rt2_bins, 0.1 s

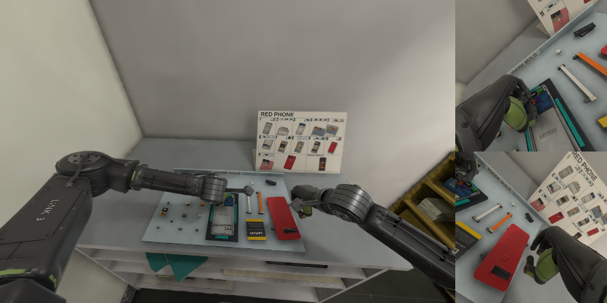R 425 -215 71, 1 1 -100, 99 14 1, 5, tips 17 33 106, 18 61 108, 6 44 75, -10 40 66, -21 39 60. L 475 53 29, 0 0 -100, -100 -3 0, 4, tips 18 -33 106, 19 -60 108, 6 -44 70, -9 -41 62, -21 -40 56. Base. Camera 109 5 557, 79 6 -61, 7 -100 0

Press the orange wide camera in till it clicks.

0 128 128 128 128 128 128 242 128 128 128 128 128 128 128 128 128 128 128 128 128 128 128 128 129 130 128 128 128 243 128 128 128 128 128 128 128 128 128 128 128 128 128 128 128 128 128 128
